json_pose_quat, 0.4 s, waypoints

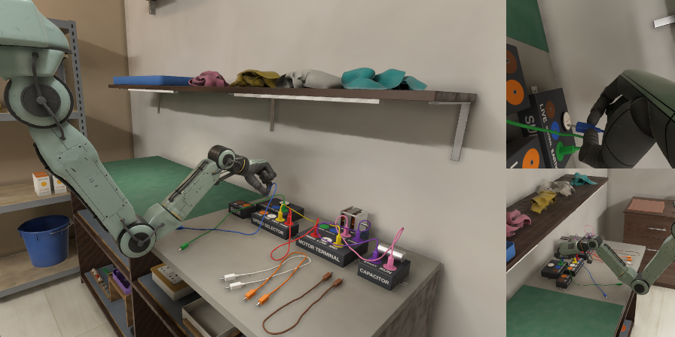R 749 -56 112, 52 -41 -75, 81 52 28, 0, tips 21 42 129, 25 67 132, 8 54 76, -14 51 67. Base. Camera -25 -810 468, 65 72 -25, 75 -66 3
{"arm": {"position": [0.749, -0.056, 0.112], "rotation": [0.354, 0.490, 0.796, -0.042], "gripper": 0.000, "thumb": [0.021, 0.042, 0.129], "index": [0.025, 0.067, 0.132], "middle": [0.008, 0.054, 0.076], "ring": [-0.014, 0.051, 0.067]}, "base": [0.000, 0.000, 0.000]}

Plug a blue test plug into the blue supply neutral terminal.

{"arm": {"position": [0.785, -0.072, 0.080], "rotation": [0.413, 0.469, 0.779, -0.058], "thumb": [0.024, 0.056, 0.122], "index": [0.028, 0.052, 0.122], "ring": [-0.014, 0.051, 0.068]}}
